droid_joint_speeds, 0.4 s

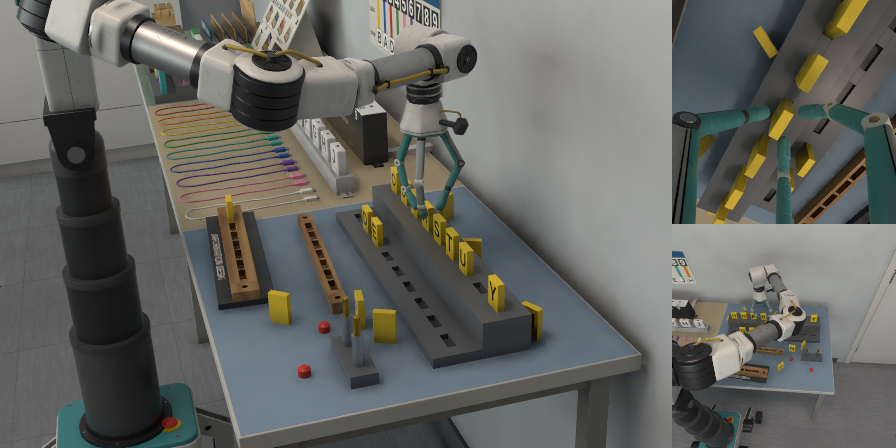R joints 66 43 -70 73 -108 88 26, 604 -256 105, 0 0 -100, -100 -2 0, 36, tips 0 -25 199, 22 12 199, -21 12 199. Torso joints 443. Base. Camera 102 -1774 813, 19 89 -42, 97 -24 -6

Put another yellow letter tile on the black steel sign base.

[-0.02, -0.02, -0.01, -0.03, -0.01, -0.03, -0.01, 0.86, 0.000, 0.014, 0.000, -0.010, -0.004, 0.000, 0.013, -0.006, 0.000, 0.000, 0.000, 0.000, 0.000]
